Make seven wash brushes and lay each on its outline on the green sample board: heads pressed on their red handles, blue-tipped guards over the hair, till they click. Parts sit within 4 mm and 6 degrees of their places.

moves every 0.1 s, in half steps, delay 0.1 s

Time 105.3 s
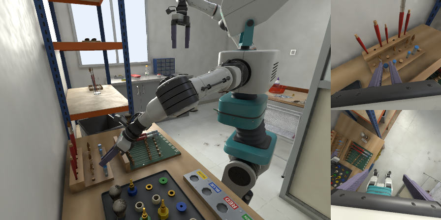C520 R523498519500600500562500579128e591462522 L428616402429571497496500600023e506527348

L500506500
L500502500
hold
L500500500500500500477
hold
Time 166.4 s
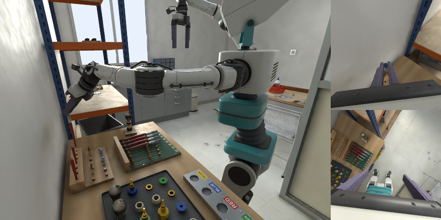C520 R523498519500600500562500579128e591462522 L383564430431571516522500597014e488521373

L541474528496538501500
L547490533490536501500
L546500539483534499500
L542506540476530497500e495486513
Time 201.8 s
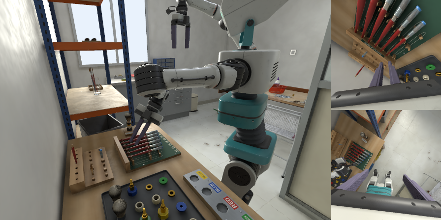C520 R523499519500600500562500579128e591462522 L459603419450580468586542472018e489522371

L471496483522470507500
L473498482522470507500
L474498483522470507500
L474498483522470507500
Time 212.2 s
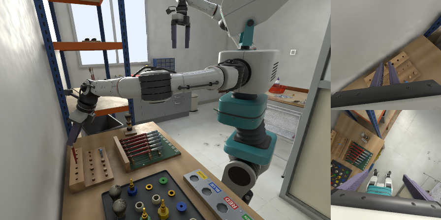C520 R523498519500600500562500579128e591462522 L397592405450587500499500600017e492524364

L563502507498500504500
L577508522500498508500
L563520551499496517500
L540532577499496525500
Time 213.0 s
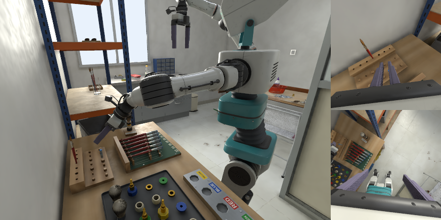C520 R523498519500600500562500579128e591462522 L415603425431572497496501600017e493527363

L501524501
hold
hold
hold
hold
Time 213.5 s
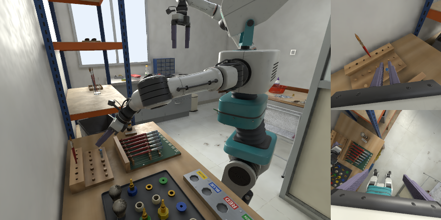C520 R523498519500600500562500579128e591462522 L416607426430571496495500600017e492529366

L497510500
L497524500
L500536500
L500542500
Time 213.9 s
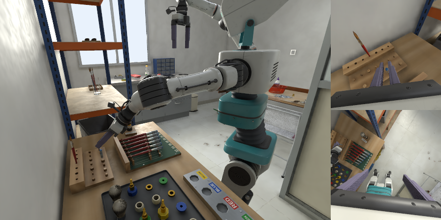C520 R523498519500600500562500579128e591462522 L415610426430571497495500600017e491529367

L500536500
L501528501
L500516500
L500508500
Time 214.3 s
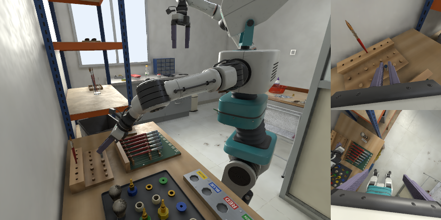C520 R523498519500600500562500579128e591462522 L415617426430571496495500600017e490532369

L500502500
hold
L500500500500500500483
L500500500
hold
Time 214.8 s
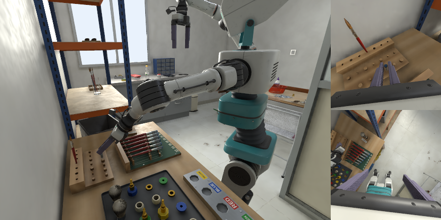C520 R523498519500600500562500579128e591462522 L415618426430571497495500600017e490532369

hold
hold
hold
hold
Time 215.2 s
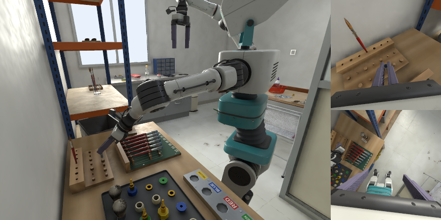C520 R523498519500600500562500579128e591462522 L415618426430571497495500600011e490532369

hold
hold
L500484500
L500462500
L500436500
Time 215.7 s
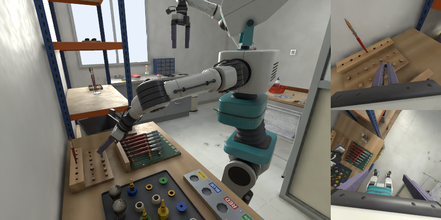C520 R522498519500600500562500579128e591462522 L415617426430571497495500600011e490532369

L499416499e511472476
L491406487500502503500e517470468
L484406474
L478412461501502504500
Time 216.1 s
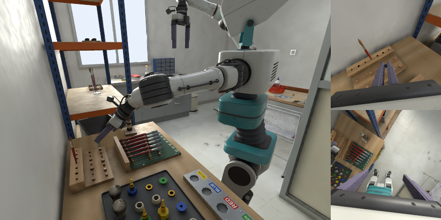C520 R523498519500600500562500579128e591462522 L414599425429570497496500600011e493527363

L471414453500502506500
L466420450500502506500
L463430450500502506500
L457448453
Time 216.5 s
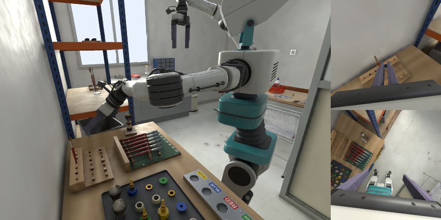C520 R523498519500600500562500579128e591462522 L408581415427568499498500600011e500524355

L451466458500502503500
L453486469
L463500480
L481504491
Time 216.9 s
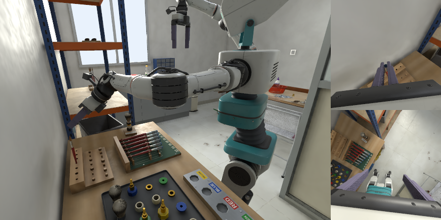C520 R523498519500600500562500579128e591462522 L399573406426567500499500600011e501524353

hold
hold
hold
L500500500
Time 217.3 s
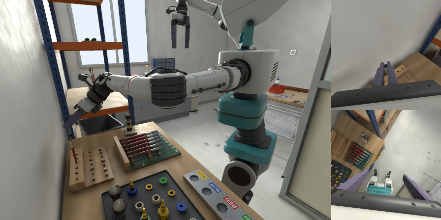C520 R523498519500600500562500579128e591462522 L396573405425567500499500600011e501524353

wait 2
L500506500
L499514501
L499522501
L500524500
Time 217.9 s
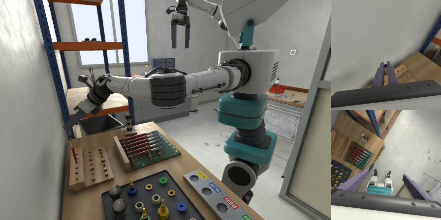C520 R523498519500600500562500579128e591462522 L396575405425567500499500600011e501524354

L501522499
L500518500
L500514500
L500510500
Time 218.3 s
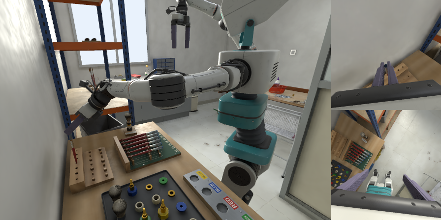C520 R523498519500600500562500579128e591462522 L396580405425567500499500600011e500525354

L500508500
L500506500
L500504500
L500506500
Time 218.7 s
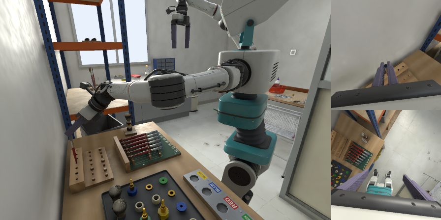C520 R523498519500600500562500579128e591462522 L396581405425567500499500600011e500525354

L500508500
L500510500
hold
hold
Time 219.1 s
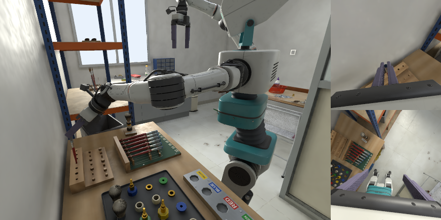C520 R523498519500600500562500579128e591462522 L396583405425567500499500600011e500525354

L500500500
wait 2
L497506500499500496500
L496510498500500492500
L497512500500500492500
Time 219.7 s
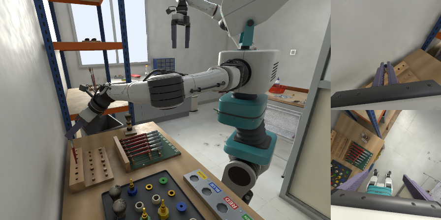C520 R523498519500600500562500579128e591462522 L396584405427568499499500600011e500525355

L497512500500500494500
L500516497499500496500
L502524496500498494500
L502524496
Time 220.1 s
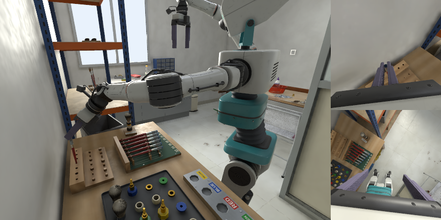C520 R523498519500600500562500579128e591462522 L395585405429571500499500600011e498525356

L502522496499500496500
hold
hold
L501506499
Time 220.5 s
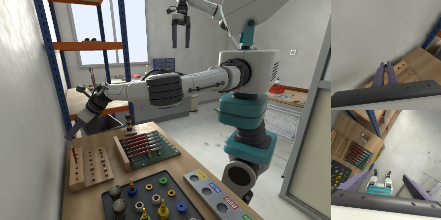C520 R523498519500600500562500579128e591462522 L395585405429570500499499600011e498525356

L500488500499502499500
L499460501499514501500
L501430501500526503500
L504418502500532500500
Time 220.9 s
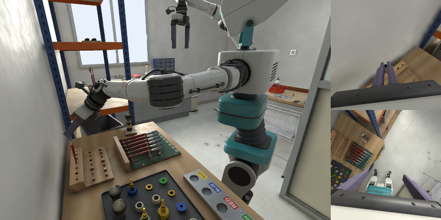C520 R522499519500600500562500579128e591462522 L395580405430571504506500600011e499525355

L507418505500536500500
L516434512500538500500
L530452518500538500500
L541472528494538500500
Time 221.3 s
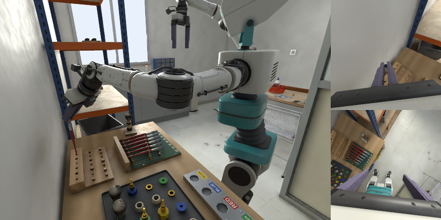C520 R522498519500600500562500579128e591462522 L398564407433571523533500594011e504524350

L545490535489536499500
L543502539483532499500
L540506542477530499500
L539510543473528500500
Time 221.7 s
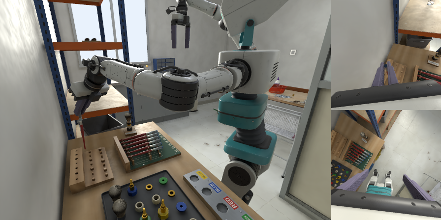C520 R523498519500600500562500579128e591462522 L408561415441574533556509582011e507524348

L538514541472528499500
L538516539472526499500
L539516537473526500500
Re500498500 L541518536472524501500e484488518
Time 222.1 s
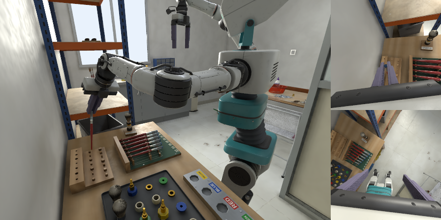C520 R523498519500600500562500579128e591462522 L416564424447580528572524565011e503523351

L542520535470524500500
L544522533470526500500
L547528531472526499500
L547528528473526500500
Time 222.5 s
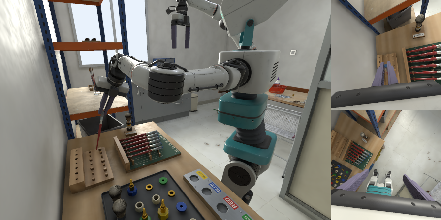C520 R523498519500600500562500579128e591462522 L426569431452585519582537543011e499521355

L548528526472524501500
L550530525470524500500
L550532522470526500500
L552532518472526499500
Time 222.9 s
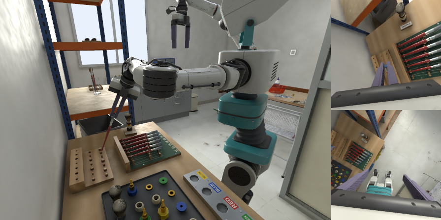C520 R523498519500600500562500579128e591462522 L436575437454588509588544518011e495520360

L554532515473524500500
L555534513472524501500
L555536510470526500500
L555536507472526499500e483496532
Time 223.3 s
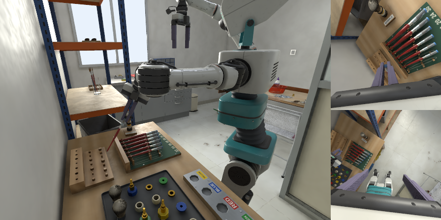C520 R523498519500600500562500579128e591462522 L448583440454589498588546491011e491520366

L554536503472524499500e483492535
L554536500472524501500
L555536498472526501500
L555536496470526500500
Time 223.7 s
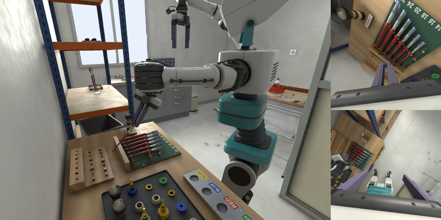C520 R523498519500600500562500579128e591462522 L460591441452587488584542464011e487519374

L554536491470524500500
L553536487470524500500
L552534486470524500500
L552534483470524500500
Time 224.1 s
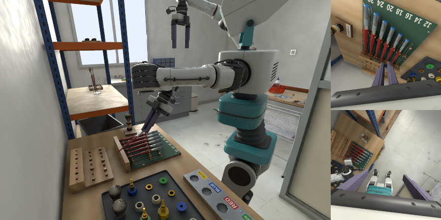C520 R523498519500600500562500579128e591462522 L472599439448583478574531441011e484521384

L552534480473524500500
L552536477473526500500
L551536476470526500500
L547538474470524500500
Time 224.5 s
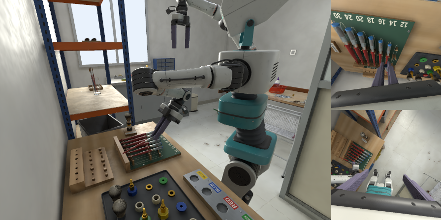C520 R523498519500600500562500579128e591462522 L484606434443577472560517422011e481526395

L542538475473522500500e500534559
L535536482480518499500e505530553
L523530490486512499500
L512518495
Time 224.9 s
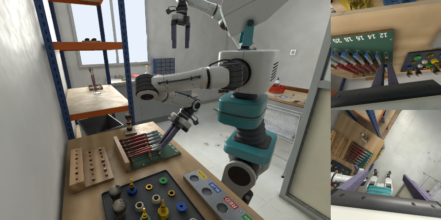C520 R523498519500600500562500579128e591462522 L492614430438571468547502412011e481534408

L504506499
hold
hold
hold
L500508500
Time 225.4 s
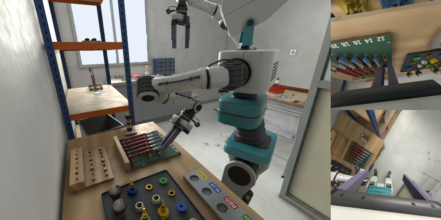C520 R523498519500600500562500579128e591461522 L493616429438571467547500412011e481536410

L500518500
L500520500
L499520499
L497518500
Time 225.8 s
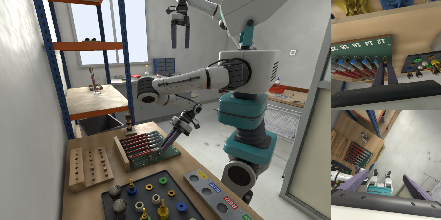C520 R523498519500600500562500579128e591461522 L493619429438571467547500412011e482538411

L497514500
L500510500
L500508500
hold
